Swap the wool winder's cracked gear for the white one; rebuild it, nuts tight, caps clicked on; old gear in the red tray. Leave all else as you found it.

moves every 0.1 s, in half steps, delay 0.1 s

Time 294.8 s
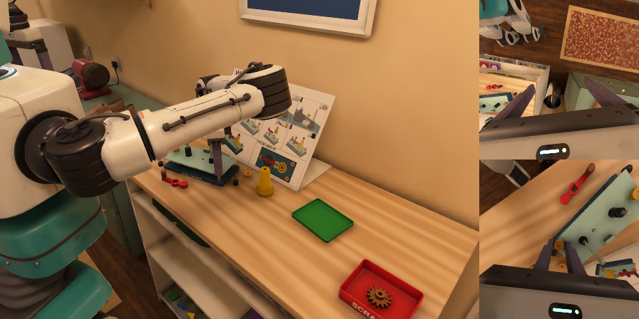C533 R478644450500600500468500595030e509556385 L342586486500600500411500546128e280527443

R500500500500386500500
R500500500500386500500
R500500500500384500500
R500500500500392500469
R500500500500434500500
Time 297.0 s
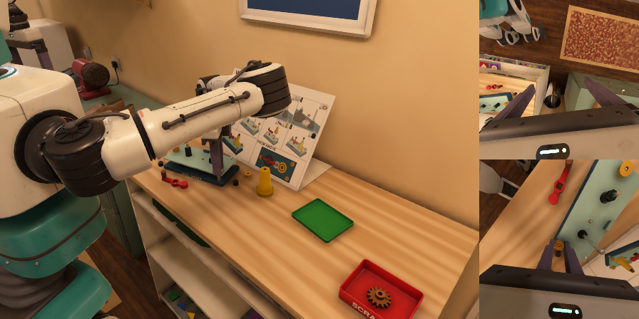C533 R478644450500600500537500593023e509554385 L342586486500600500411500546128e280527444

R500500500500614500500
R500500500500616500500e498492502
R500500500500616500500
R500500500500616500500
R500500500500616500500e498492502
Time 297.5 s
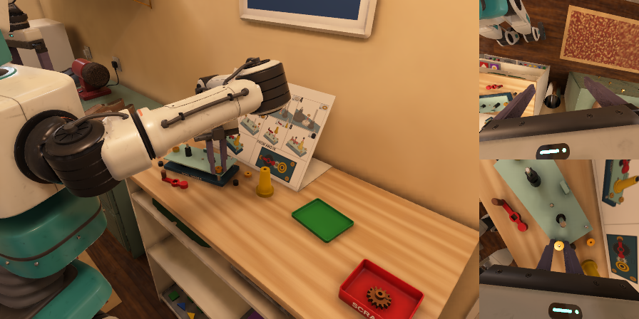C533 R478644450500600500600500510023e508553386 L342586486500600500411500546128e280527443

R500500500500616500500
R500500500500614500500e498488500
R500500500500614500500
R500500500500616500500
R500500500500616500500e498490500
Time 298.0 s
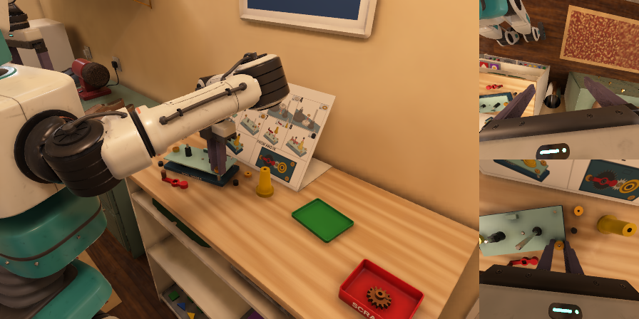C533 R478644450500600500555500416023e507551386 L342586486500600500411500546128e280527443

R500500500500616500500
R500500500500616500500
R500500500500608500510e496486501
R500500500500566500507
R500500500500522500500
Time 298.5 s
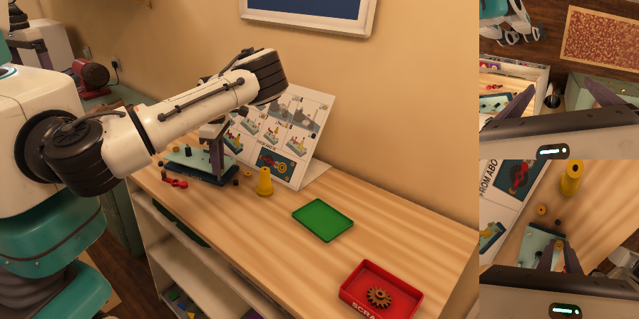C533 R478644450500600500457500410023e506548387 L342586486500600500411500546128e280527443

R500500500500504500500
R500500500500492500500
R500500500500450500500
R500500500500408500500
R502500500500390500500
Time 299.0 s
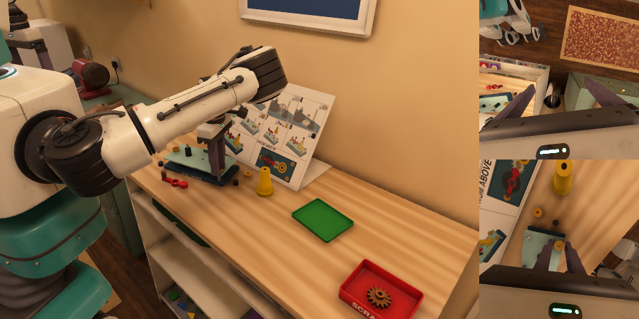C533 R478644450500600500477500403030e507549387 L342586486500600500411500546128e280527443

R500500500500386500500
R500500500500384500500e502506498
R500500500502384500500
R500500500500384500500
R500500500500384500500
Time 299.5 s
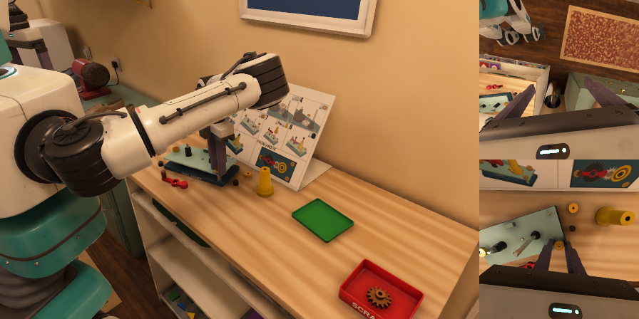C533 R478644450500600500568500426030e508551386 L342586486500600500411500546128e280527443

R500500502500384500500e503504496
R500500500500386500500
R500500500500386500500
R500500500500384500500
R500500500500384500500e503504496
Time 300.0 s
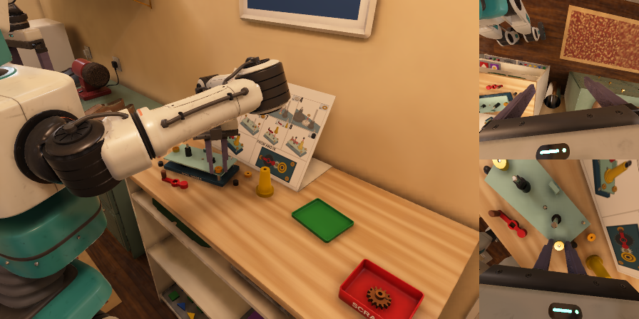C533 R478644451500600500597500526030e508553385 L342586486500600500411500546128e280527443

R500500500500384500500
R500500500500386500500
R500500500500386500500e500500500
R500502500500384500500
R500500500500384500500
